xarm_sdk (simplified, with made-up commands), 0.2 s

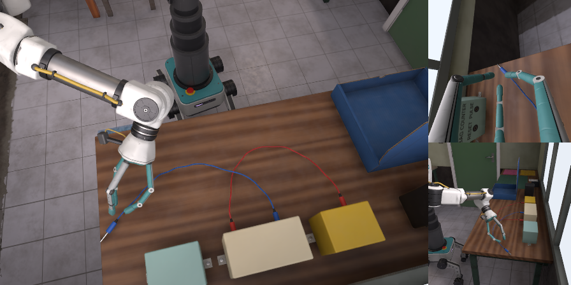R 644 -419 63, 47 -61 -64, -39 50 -77, 29, tips 0 -21 199, 18 11 200, -18 11 199. Base. Camera 887 -261 781, -40 17 -90, 39 92 0
arm.set_servo_cartesian([644.0, -419.2, 63.5, -129.8, 0.0, -142.1])
arm.set_gripper_position(140)
arm.move_thumb(0.0, -20.7, 199.3)
arm.move_index(18.0, 10.5, 199.5)
arm.move_middle(-17.8, 10.7, 199.1)
base.move(0.0, 0.0, 0.0)

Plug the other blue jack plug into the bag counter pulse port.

arm.set_servo_cartesian([640.0, -438.6, 47.9, -129.9, 0.0, -144.5])
arm.move_thumb(0.0, -20.7, 199.2)
arm.move_index(17.6, 10.1, 199.5)
arm.move_middle(-18.5, 10.9, 198.9)
base.move(0.2, 0.0, 0.0)
